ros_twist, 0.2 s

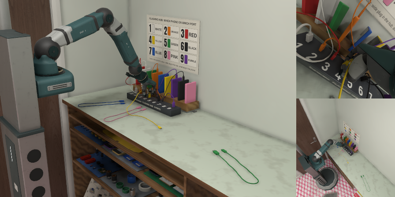R 701 100 46, 5 8 -100, 100 2 5, 4, tips 19 32 107, 19 59 109, 7 45 63. Base. Camera -550 -1573 732, 56 76 -32, 80 -60 -1

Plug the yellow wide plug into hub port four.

twist: {linear: {x: -0.002, y: 0.007, z: -0.008}, angular: {x: 0.00, y: 0.00, z: 0.00}}
gripper: {position: 0.000}
thumb: {thumb_x: 0.000, thumb_y: 0.000, thumb_z: 0.000}
index: {index_x: 0.000, index_y: 0.000, index_z: 0.000}
middle: {middle_x: 0.000, middle_y: 0.000, middle_z: 0.000}
cmd_vel: {linear: {x: 0.000, y: 0.000}, angular: {z: 0.00}}
